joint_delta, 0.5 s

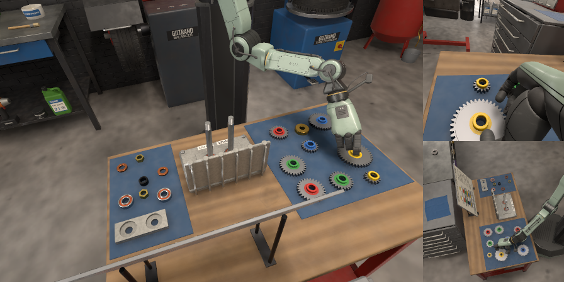R joints -63 16 80 -26 -61 76, 423 549 53, -1 40 -91, 100 1 -1, 34, tips 21 19 134, 21 93 135, 8 52 90, -14 48 79. Torso joints 708. Base. Camera 1082 242 666, -68 -20 -70, -23 97 -6

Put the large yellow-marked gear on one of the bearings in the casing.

R493523431484538532491t501505494i502493496m500500499r500500500 B500500500
